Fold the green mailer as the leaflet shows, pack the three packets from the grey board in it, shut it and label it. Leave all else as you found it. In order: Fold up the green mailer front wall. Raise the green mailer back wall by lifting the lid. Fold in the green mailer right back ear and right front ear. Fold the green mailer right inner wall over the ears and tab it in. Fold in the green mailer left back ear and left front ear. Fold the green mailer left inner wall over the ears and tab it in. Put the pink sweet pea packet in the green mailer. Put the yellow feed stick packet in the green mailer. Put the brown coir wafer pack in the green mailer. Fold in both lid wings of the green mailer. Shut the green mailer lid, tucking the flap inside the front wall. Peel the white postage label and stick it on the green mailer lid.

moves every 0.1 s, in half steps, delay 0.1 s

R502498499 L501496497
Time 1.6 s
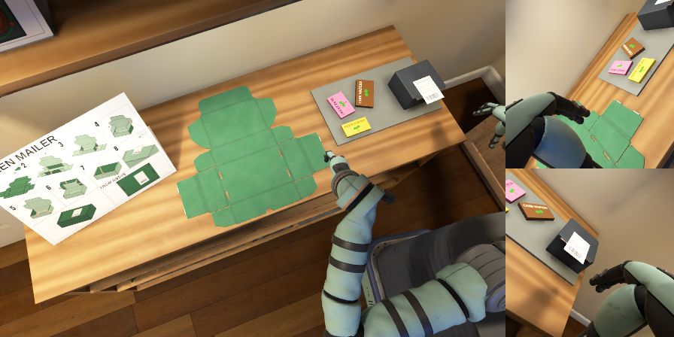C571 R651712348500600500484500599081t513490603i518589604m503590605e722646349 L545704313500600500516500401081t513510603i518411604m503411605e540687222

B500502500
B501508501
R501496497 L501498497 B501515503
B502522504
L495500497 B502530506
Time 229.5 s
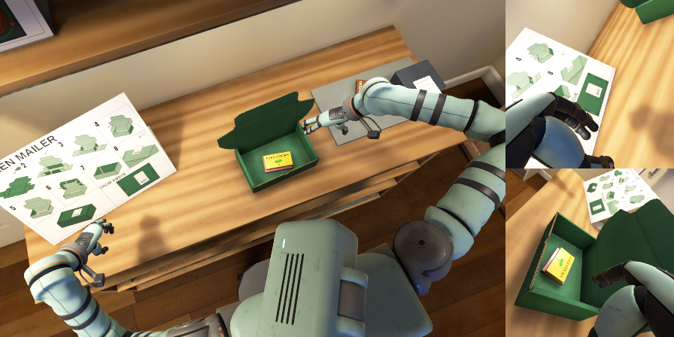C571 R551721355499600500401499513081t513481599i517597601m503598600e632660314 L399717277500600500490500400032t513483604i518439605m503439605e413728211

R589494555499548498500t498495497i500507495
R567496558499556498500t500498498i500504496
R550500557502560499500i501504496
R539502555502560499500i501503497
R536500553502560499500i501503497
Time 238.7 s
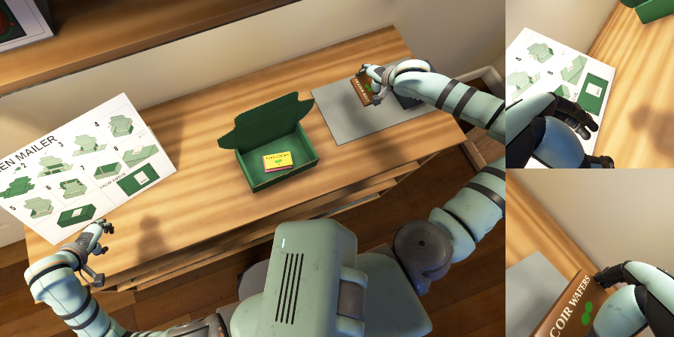C571 R576720383500600500456500590081t513486601i518593603m503592604e636658309 L399717277500600500490500400032t513483604i518439605m503439605e412728211

R463498445500442500500
R462498443499440503500
R464500442498440501500
R462500443498442501500
R458500442498442501500e490502514
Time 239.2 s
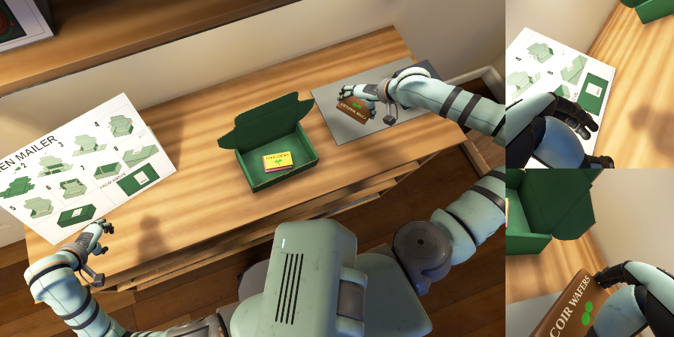C571 R567720368501600500415500552081t513486601i518593603m503592604e637658307 L399717277500600500490500400032t513483604i518439605m503439605e412728211

R438502440498444501500
R418506441500448500500
R400512446500456500500
R392514453498466501500
R387514457499474503500
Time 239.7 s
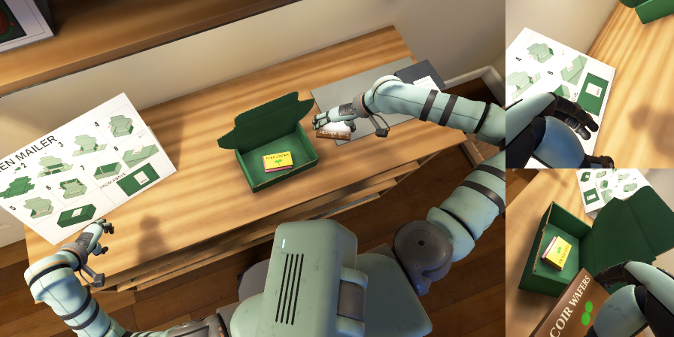C571 R545722352501600500400501507081t513486601i518593603m503592604e627662319 L399717277500600500490500400032t513483604i518439605m503439605e412728211

R388514459501478502500e424520563
R390514460500480500500
R400512463500482500500
R426508472501488502500
R454504481501492502500
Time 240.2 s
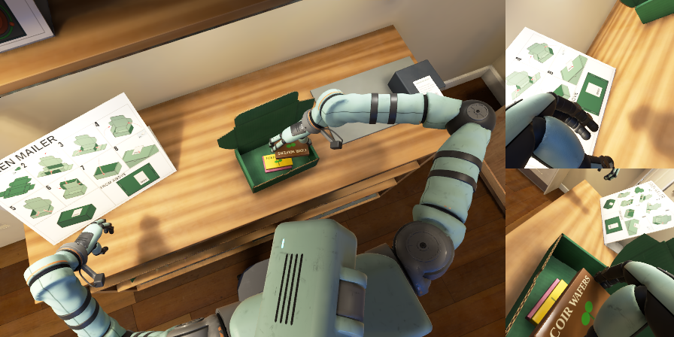C571 R516727342501600500401501486081t513486601i518593603m503592604e607668333 L398718277500600500490500400032t513483604i518439605m503439605e412728211

R480502492
R497498497
hold
hold
hold
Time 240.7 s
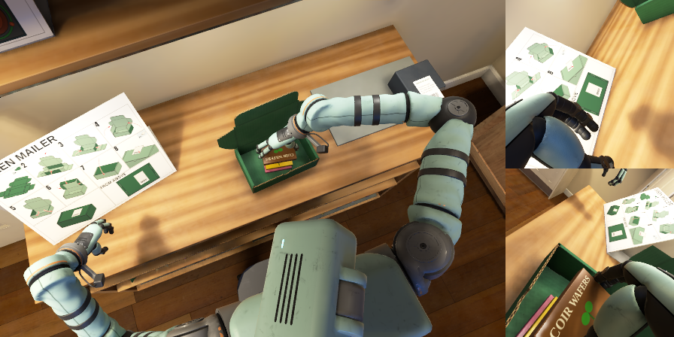C571 R511727340501600500401501484081t513486601i518593603m503592604e604668334 L398718277500600500490500400032t513483604i518439605m503439605e413728211

hold
hold
R504496499t498509502i500489504m501495501
hold
R504498499
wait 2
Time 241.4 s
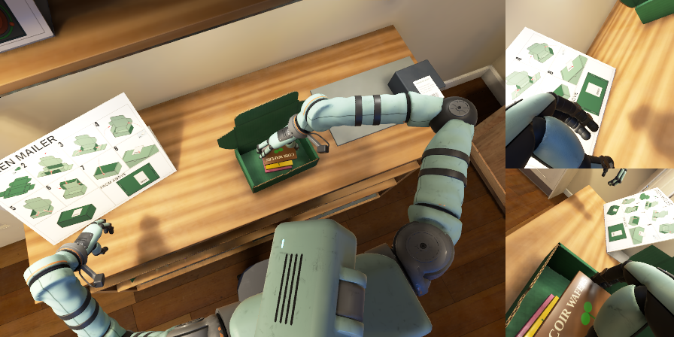C571 R512727340500600500401500484081t511486601i519592603m504592604e604668334 L398718277500600500490500400032t513483604i518439605m503439605e412728211

R501512497t501509502i499490503
R501528497501498502500
R502546499
R502556499t500511502i499496501m500487502
R502548499i499501499m500485502
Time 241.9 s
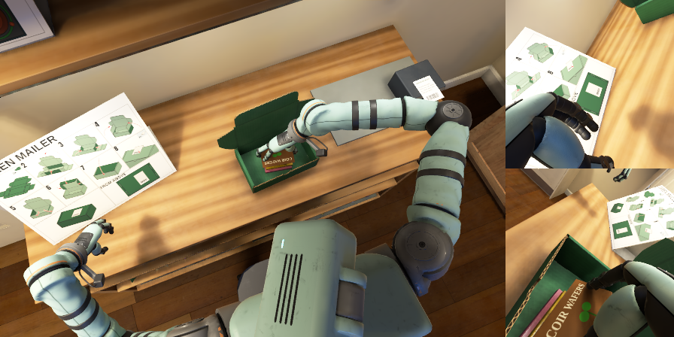C571 R511738340500600500401500483081t513489602i518581607m503595604e603675334 L398718277500600500490500400032t513483604i518439605m503439605e413728211

R501534497e492518502
R501526497500500500500t500506501i500498500m500497500e492512502
R506526498
R506524500t500496500i501502499m500503499
Rt500484496i501512495m500512495
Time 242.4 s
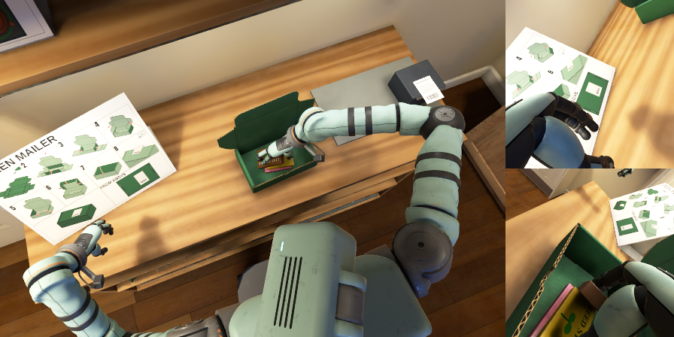C571 R511744340498600500401498483071t513498604i517580607m503584605e603678334 L398718277500600500490500400032t513483604i518439605m503439605e412728211

Rt501479492i501521490m500518492
R504502499t504480491i500521489m500515493
Rt501485491i500512492
Rt499494496
Rt497499499
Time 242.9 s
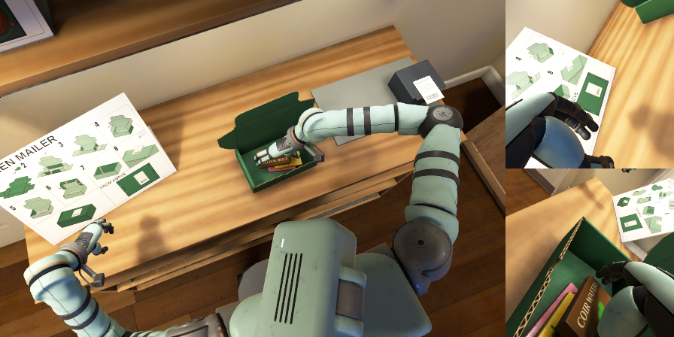C571 R511745340500600500401500483081t514474594i518603596m503603597e602678335 L398717277500600500490500400032t513483604i518439605m503439605e412728211

Rt498502501
hold
hold
hold
Re505522496
Re510546491
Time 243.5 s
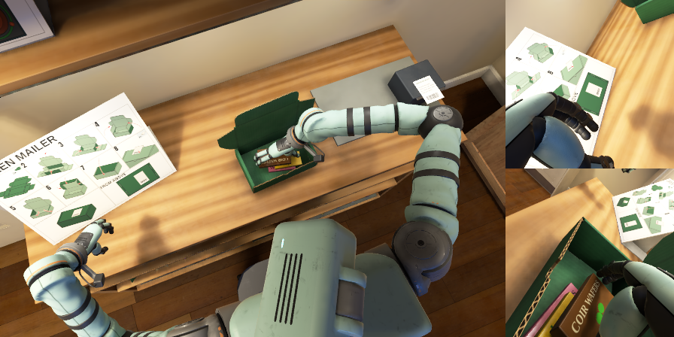C571 R511745340500600500401500483081t512476595i518603596m503603597e603680334 L398718277500600500490500400032t513483604i518439605m503439605e412728211

Re509552489
Re507552489
Re503540491
hold
hold
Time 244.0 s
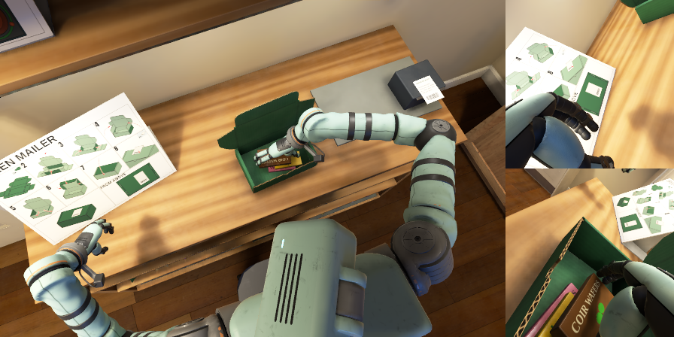C571 R511745340500600500401500483081t512476595i518603596m503603597e605690332 L398717277500600500490500400032t513483604i518439605m503439605e413728211

hold
hold
R502478499
R502456499
R506430500
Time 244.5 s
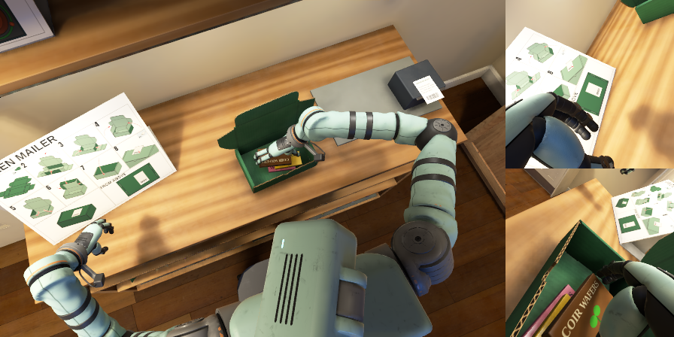C571 R511740340500600500401500483081t512476595i518603596m503603597e605688332 L398718277500600500490500400032t513483604i518439605m503439605e413728211

R515412501500504500500
R537422509500508500500
R562444518500510500500
R589466528500516500500
R609482536500520500500
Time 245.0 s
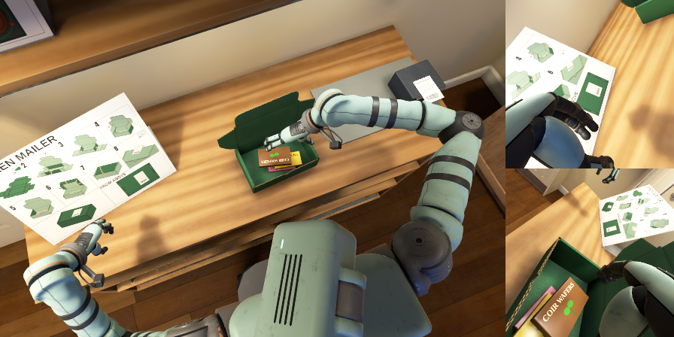C571 R525723345500600501400500492081t512476595i518603596m503603597e618676327 L398718277500600500490500400032t513483604i518439605m503439605e413728211

R617488538498522501500
R615488536498522501500t500502502i500497502m500497502
R600486537495526504500t500507505i500491506m500491506
R580484539490532508500t500511507i500488508m500488508
R543482536486538515500t500510506i500488507m500488506
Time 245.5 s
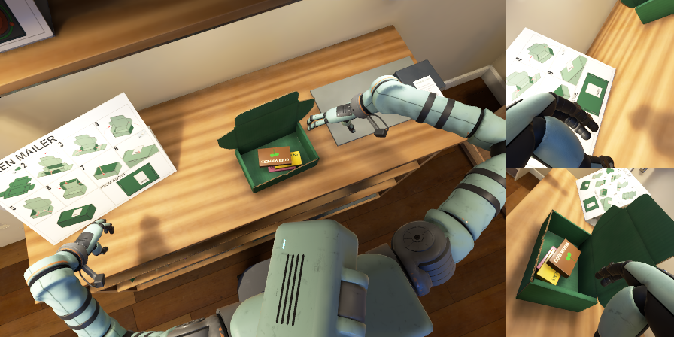C571 R553720356495600496402496517081t512481599i518596601m503596602e635667312 L399717277500600500490500400032t513483604i518439605m503439605e413728211

R506480532482542521500i500486505m500487503
R480480528477544526500t500508503i500486503m500487501
R463482522476544529500t500512502i500490501m500488500
R460482519478544528500t500512502i500490500m500488500
R460482519478544530500t501510501i500490500m500488500e491502511
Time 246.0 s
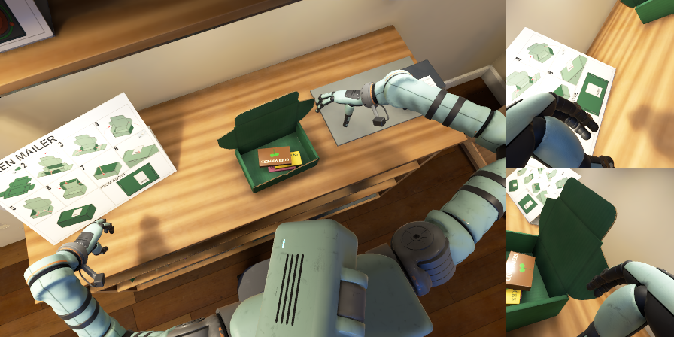C571 R547715364467593483421483558068t512497605i518578606m503577605e635668312 L399717277500600500490500400032t513483604i518439605m503439605e413728211

R457484518478544530500t500510500i500489500m500488500e491500511
R457482518478544530500t500511500i500489500m500488500e486498515
R460482519476544531500t500510500i500490500m500495500e484486516
R459484517476544529500t500510500i500495500m500495500e481484519
R461484515478540528500t500510500i500496500m500497500e485508518
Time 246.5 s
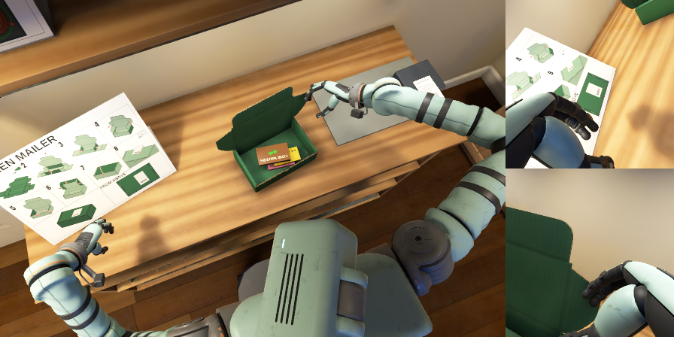C571 R532710370433573485462484591037t513512605i517562606m503562605e632666316 L399717277500600500490500400032t513483604i518439605m503439605e413728211

R462486512480538528500t500502500i500496500e488544516
R463486514479540526500i500498500m500499500e487568517
R462482519478544528500t500503500
R468482517481538525500t500505499i500498499m500499500
R478488511487528519500t501510499i500495499m500498500
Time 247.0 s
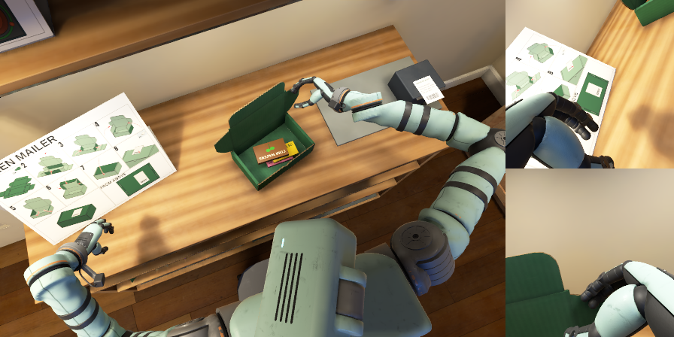C571 R522706374416554498496497600031t513517605i517559605m503560605e627681320 L399717277500600500490500400032t513483604i518439605m503439605e412728211

R489492504493516511500t500502500i500501500m500500501
R496496499497506505500m500501500
hold
hold
hold
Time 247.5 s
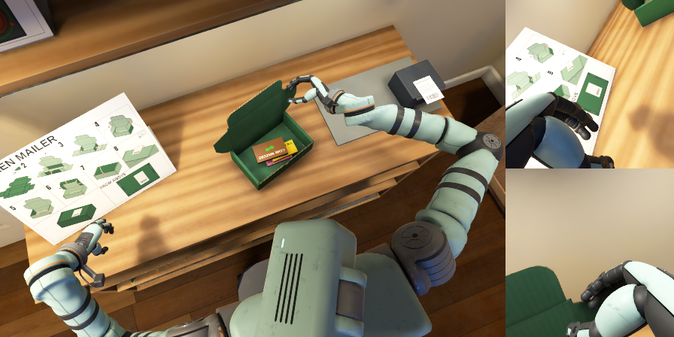C571 R520705375413550503503500600029t513519605i517560605m503560605e626685321 L399717277500600500490500400032t513483604i518439605m503439605e412728211

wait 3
R499498498m500501501
hold
hold
R501496497
B498495502
B492483505
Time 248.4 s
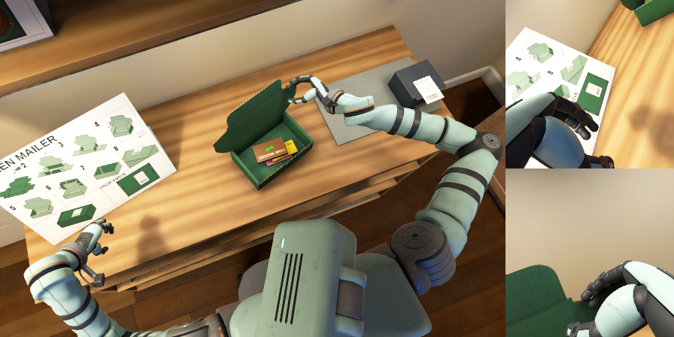C571 R520705375414550502503500600029t513519605i517560605m503561606e626685321 L399718277500600500491500400032t513483604i518439605m503439605e413728210

B485469509
B481459513
B479454514
B478454514
B481460512
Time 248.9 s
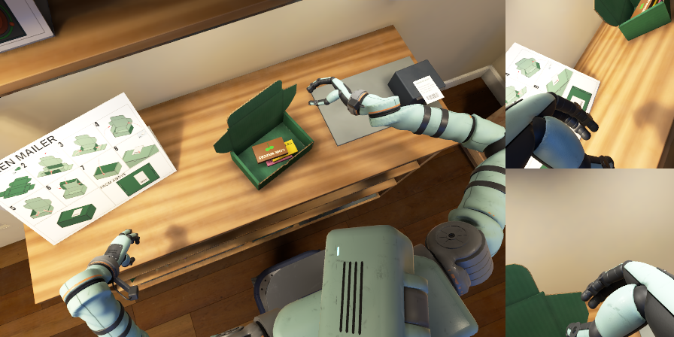C571 R541705372413550498498500600029t513519605i517560605m503561606e646685323 L425717268500600500496500400032t513483604i518439605m503439605e438728203

B487471509
B493485505
hold
hold
hold
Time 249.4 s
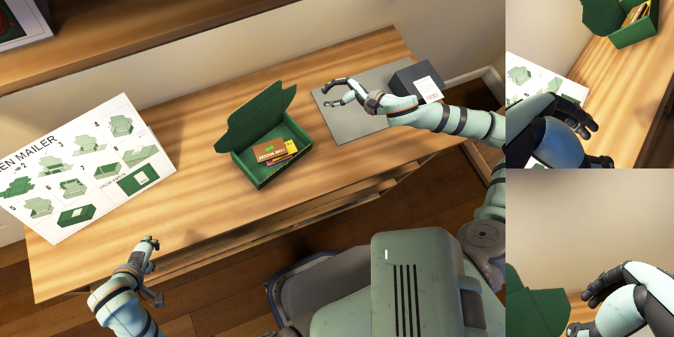C571 R544706372414550497496500600029t513519605i517560605m503561606e652685325 L429718266500600500497500400032t513483604i518439605m503439605e447728201

hold
hold
hold
hold
hold
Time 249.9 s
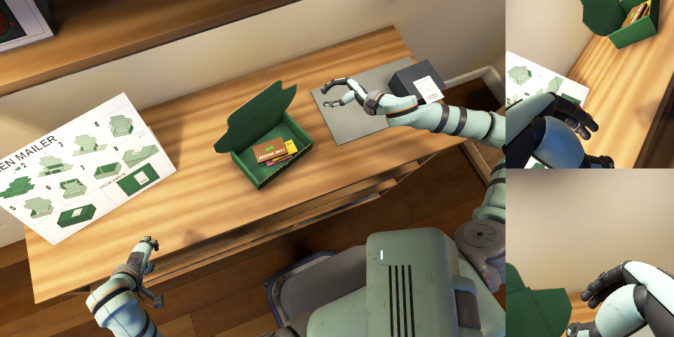C571 R544705371413550497496500600029t513519605i517560605m503561606e653685324 L429717266500600500497500400032t513483604i518439605m503439605e447728201

hold
hold
B501495505
B503483518
B507469534
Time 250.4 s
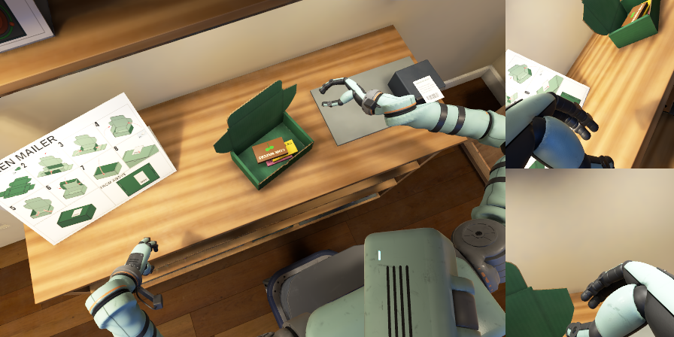C571 R541705372414551494492500600029t513519605i517560605m503561606e653685328 L430718263501600501501501400032t513483604i518439605m503439605e450728200

B510457547
B512450554
B512450554
B511456548
B508466537
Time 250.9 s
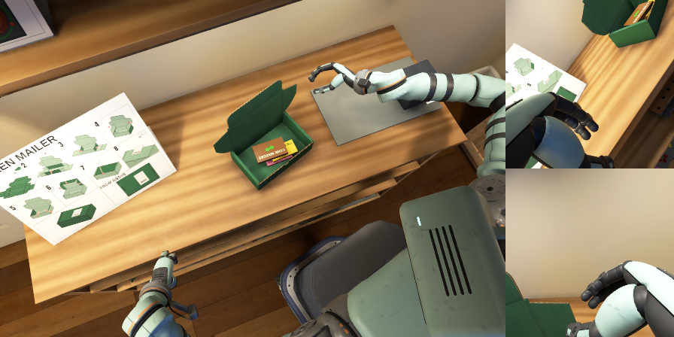C571 R536706384416550478475500597029t513519605i517560605m503561606e651685361 L446717256500600500519500402032t513483604i518439605m503439605e477728195

B505481522
hold
hold
hold
hold
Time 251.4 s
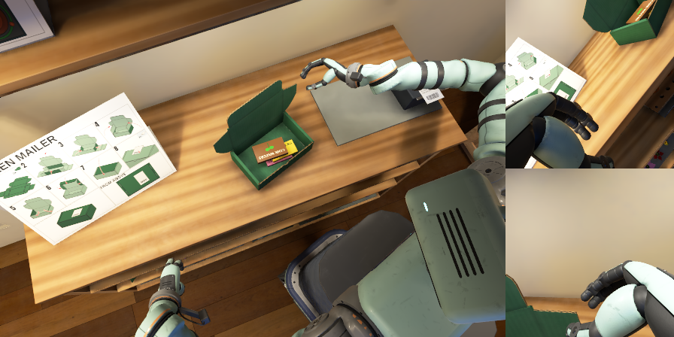C571 R532705384417550475471500596029t513519605i517560605m503561606e649685367 L447718253500600500522500403032t513483604i518439605m503439605e482728195

hold
hold
hold
hold
hold
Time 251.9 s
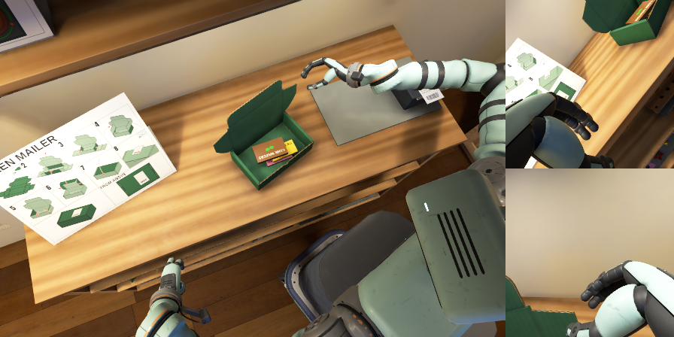C571 R532705385417550475471500596029t513519605i517560605m503561606e649685367 L448717254500600500522500403032t513483604i518439605m503439605e482728195

hold
R496498501500498500500 L511494513504498499500t500499500
R491498505500496500500 L521492531507496496500
R493498504 L535490556514492491500e500516538
L548486577519488487500e504524558
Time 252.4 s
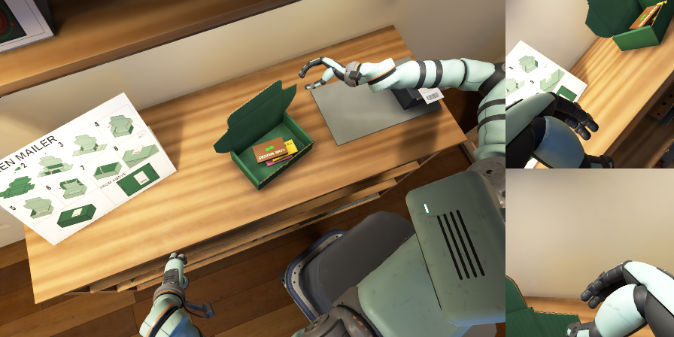C571 R531706385418550474470500595029t513519605i517560605m503561606e648685367 L453716264505600508527506404031t513482604i518439605m503439605e482730199

L555484591522486484500e508528569
L559482597524486484500e515530579
L559482598526484483500e524534587
L556482600527482481500e535534594
L544482602527478474500e545530601
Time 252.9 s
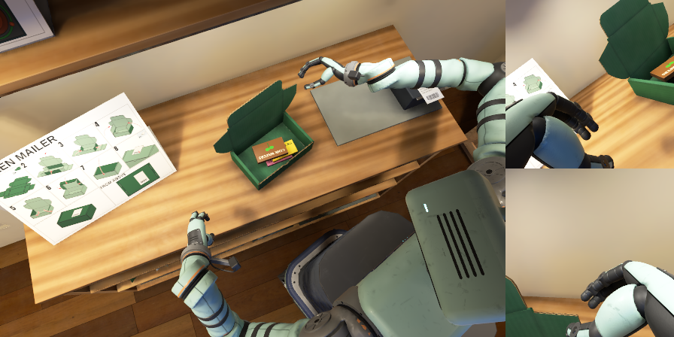C571 R531706386418550474470500595029t513519605i517560605m503561606e648685367 L467712289517594530542521412031t513482604i518439605m503439605e486738221

L526482601527474466500e552524603
L509484592525472460500e554516594
L495488582522472459500e537506568
L484488575522470457500e520498542
L479488570522468457500e506494523
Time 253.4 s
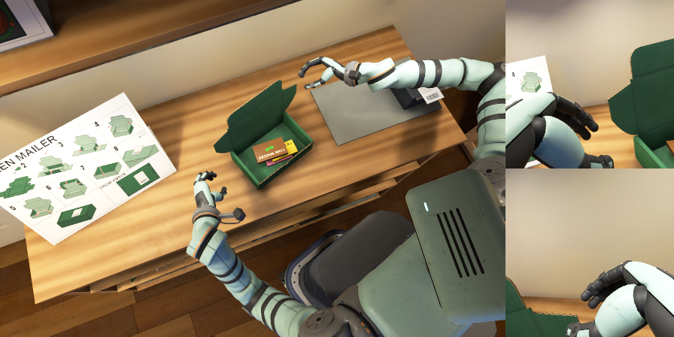C571 R531706386418550474470500595029t513519605i517560605m503561606e648685367 L469708316537574556571517431031t513482604i518439605m503439605e496741242

L480490568520470458500e497494516
L481490563519472460500e504494524
L484492547515478470500e504496518
L491494530510486480500e497496503
L495498512505492490500e496498499
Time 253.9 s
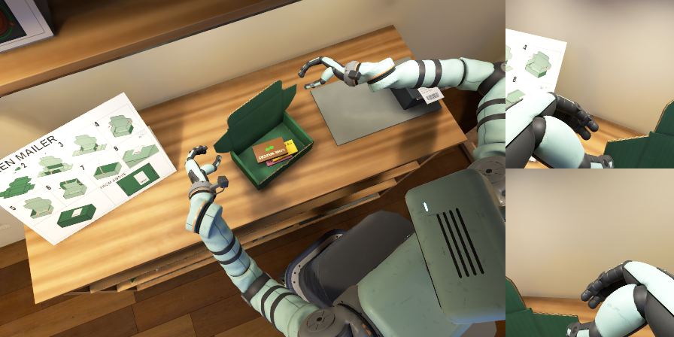C571 R531706386418550474470500595029t513519605i517560605m503561606e648685367 L465705332543551575587500450031t513482604i518439605m503439605e495739246

hold
hold
hold
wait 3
L499496496
hold
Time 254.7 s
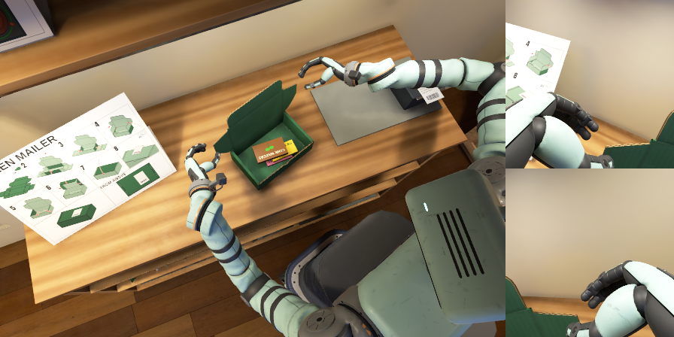C571 R531705386418550474470500595029t513519605i517560605m503561606e648685367 L465705332542550575587500451031t513482604i518439605m503439605e495739245

hold
hold
R489504493 L507504508
R478510490 L513512519
R469516489 L518516528500502500500e505502503
R464520486 L521520533e495498497
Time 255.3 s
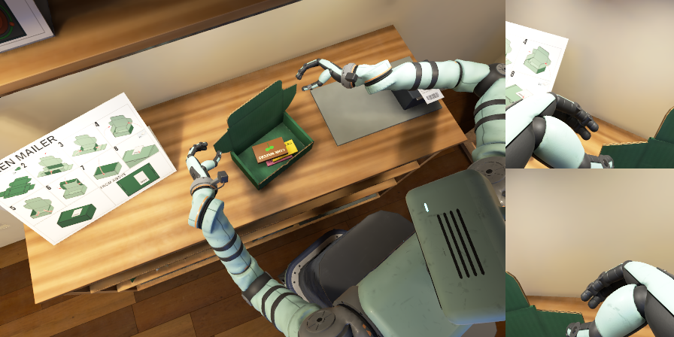C571 R527708384418550473469500595029t513519605i517560605m503561606e644689368 L467708336543550575587500451031t513482604i518439605m503439605e496739246

R467518488 L518518530
R474512490 L516512522502502499500
R487504494 L510506511
L504500501
hold
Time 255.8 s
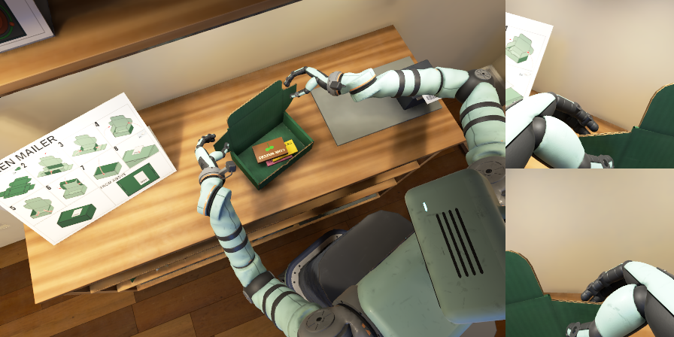C571 R521712383418550474470500595029t513519605i517560605m503561606e638694368 L470712342544550575586500450031t513482604i518439605m503439605e497740247

Rt500504500i500497500m500496500 Lt500497500i500501501m500503500
Rt500506500i500495500m500494500 Lt500495500i500504501m500505500
Ri500494500m500494500 Lm500506500
Rt500505500i500494500m500494500 Lt500496500i500506500m500506500
Rt500505500i500494500m500494500 Lt500496500i500507500m500506500
